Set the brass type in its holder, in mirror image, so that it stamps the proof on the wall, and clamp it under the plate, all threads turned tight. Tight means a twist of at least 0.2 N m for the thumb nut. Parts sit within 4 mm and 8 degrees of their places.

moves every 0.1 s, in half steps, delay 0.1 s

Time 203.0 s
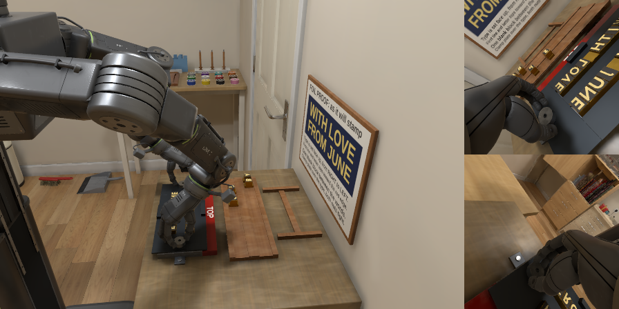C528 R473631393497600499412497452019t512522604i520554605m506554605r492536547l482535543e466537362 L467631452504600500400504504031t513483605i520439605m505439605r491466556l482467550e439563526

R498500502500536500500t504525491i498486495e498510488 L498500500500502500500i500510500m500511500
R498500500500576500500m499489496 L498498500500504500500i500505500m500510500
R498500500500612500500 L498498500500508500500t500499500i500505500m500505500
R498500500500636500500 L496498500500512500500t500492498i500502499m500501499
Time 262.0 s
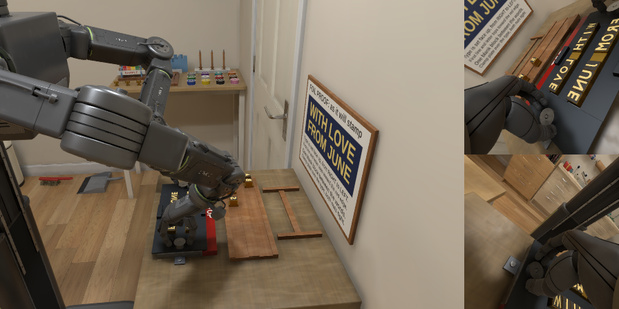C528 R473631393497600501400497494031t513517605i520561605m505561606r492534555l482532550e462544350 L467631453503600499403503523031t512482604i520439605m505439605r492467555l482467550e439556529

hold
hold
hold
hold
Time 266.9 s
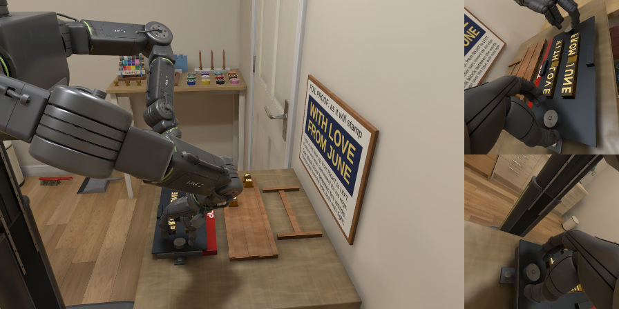C528 R473628393497600502410496543046t512510604i520568606m505569605r492534555l482533550e458541341 L467628452502600498426503567046t513490604i520432605m506431605r492466555l482467550e439545532

R500444470 L494444530
R502436452e474462462 L492436550e456456550
R502426436e466458452 L490428566e432456564
R504418428e460458450 L490420576e418458572
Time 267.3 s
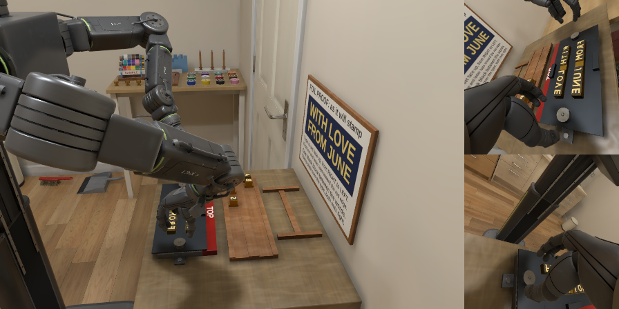C528 R474618387497600502410496543046t512510604i520568606m505569605r492534555l482533550e455536336 L467618458502600498426503567046t513490604i520432605m506431605r492466555l482467550e435538537

R504416426e458462452 L490418578e408468572
R504426434e464464462 L490426568e414478558
R502442446e476460478 L492440554e428484544
R500464466e488470492 L494462532e456492526
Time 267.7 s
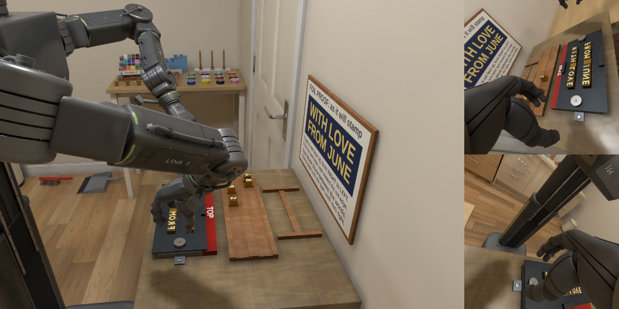C528 R475606376497600502410496543046t512510604i520568606m505569605r492534555l482533550e448530328 L465606470503600497426504567046t513490604i520432605m506431605r492466555l482467550e421532548

L498480516e480498510
R500492494 Le494498504
hold
hold
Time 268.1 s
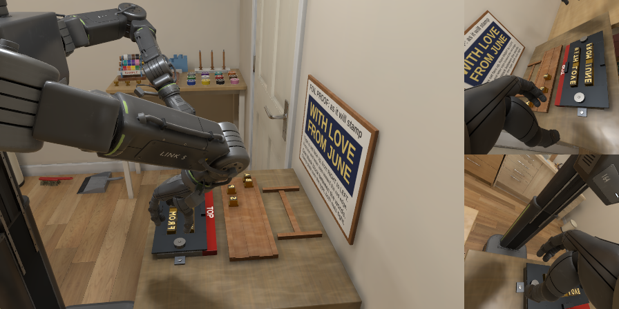C528 R475603373497600502410496543046t512510604i520568606m505569605r492534555l482533550e446526327 L465603472502600497426503567046t513490604i520432605m506431605r492466555l482467550e416532552

hold
hold
hold
L498500502
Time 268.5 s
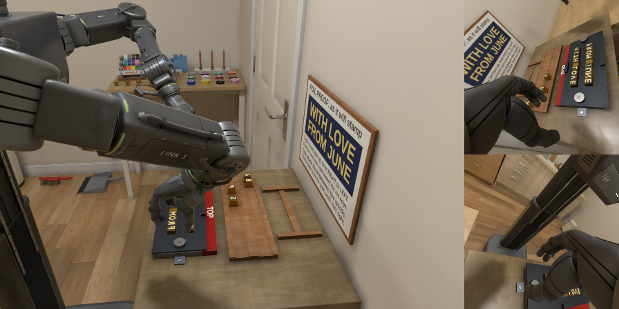C528 R475602373497600502410496543046t512510604i520568606m505569605r492534555l482533550e446525327 L465602472502600497426503567046t513490604i520432605m506431605r492466555l482467550e416531552

hold
hold
hold
hold
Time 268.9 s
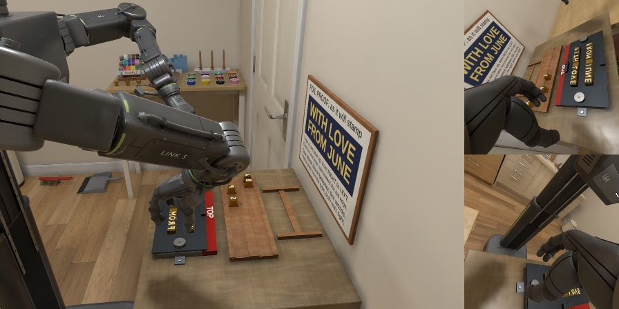C528 R475602373496600502410496543046t512510604i520568606m505569605r492534555l482533550e446525327 L465603473502600497426503567046t513490604i520432605m506431605r492466555l482467550e415531552

done
